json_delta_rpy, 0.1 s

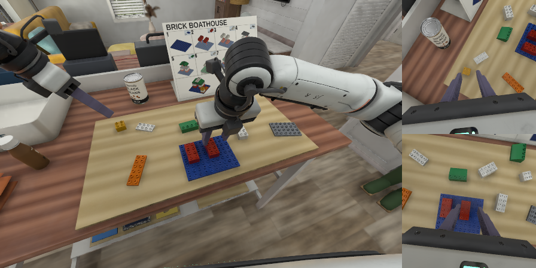R 430 -70 65, 31 7 -95, 22 -98 0, 52. L 527 265 119, 29 -26 -92, -65 -76 1, 44. Base. Camera 148 -6 407, 66 -5 -75, -8 -100 0

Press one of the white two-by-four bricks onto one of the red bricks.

{"right": {"position": {"x": 10.6, "y": -16.7, "z": 4.0}, "rotation": {"roll": 0.0, "pitch": -0.3, "yaw": -0.9}}}
